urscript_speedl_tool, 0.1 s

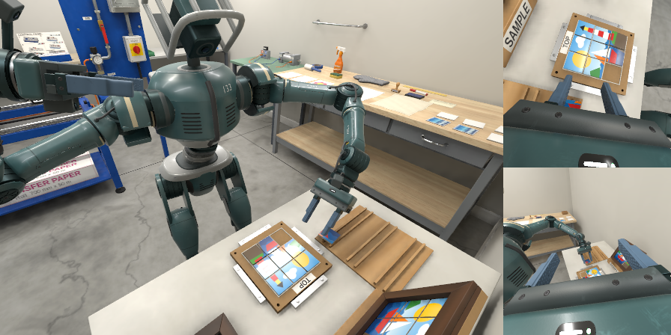R -188 115 388, 96 17 24, 28 -23 -93, 110. L 184 521 474, -48 76 -43, -66 1 75, 54. Base. Camera 603, 1 57 82, 100 -1 0

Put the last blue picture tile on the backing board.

speedl(in_tool([0.000, 0.000, 0.000, 0.00, 0.00, 0.00]), a=5) # right
rq_move(0) # right
speedl(in_tool([-0.143, -0.062, -0.040, 0.00, 0.00, 0.00]), a=5) # left
rq_move(129) # left
set_base([0.000, 0.000, 0.00])
